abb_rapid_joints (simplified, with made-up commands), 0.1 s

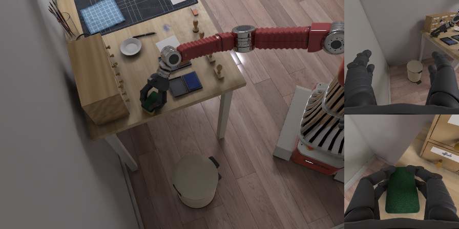R joints 36 74 5 47 -92 56 -127, 542 -862 794, 75 -16 -64, -22 -98 -1, 22, tips 18 -20 146, 18 18 146, -18 30 147, -18 -30 147. L joints 57 -13 -26 130 28 -97 87, 501 -110 1013, 56 -78 -28, -83 -54 -14, 126, tips 18 74 147, 18 -74 147, -18 -74 147, -18 74 147. Torso joints 227. Camera 999 -417 1945, -35 -26 -90, -42 90 -9
T_ROB_R: MoveAbsJ [35.6,73.8,5.2,47.0,-92.2,56.4,-126.8], v10, fine, tool0;
T_ROB_R: g_MoveTo 22.2;
T_ROB_R: Set_thumb [18.4,-20.1,146.1];
T_ROB_R: Set_index [18.4,18.1,145.8];
T_ROB_R: Set_middle [-18.4,30.3,147.2];
T_ROB_R: Set_ring [-18.4,-29.9,147.4];
T_ROB_L: MoveAbsJ [57.0,-13.4,-26.0,130.0,28.3,-96.9,86.7], v10, fine, tool0;
T_ROB_L: g_MoveTo 126.1;
T_ROB_L: Set_thumb [18.4,74.0,146.6];
T_ROB_L: Set_index [18.4,-74.0,146.6];
T_ROB_L: Set_middle [-18.4,-74.0,146.6];
T_ROB_L: Set_ring [-18.4,74.1,146.5];
Set_torso [226.5];

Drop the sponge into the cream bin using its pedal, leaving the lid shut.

T_ROB_R: MoveAbsJ [35.6,73.8,5.2,46.9,-92.2,56.4,-126.8], v10, fine, tool0;
T_ROB_R: g_MoveTo 31.9;
T_ROB_R: Set_thumb [18.4,-23.7,146.7];
T_ROB_R: Set_index [18.4,24.2,146.9];
T_ROB_R: Set_middle [-18.4,20.2,146.5];
T_ROB_R: Set_ring [-18.4,-21.1,146.6];
T_ROB_L: Set_index [18.4,-74.1,146.5];
T_ROB_L: Set_middle [-18.4,-74.1,146.5];
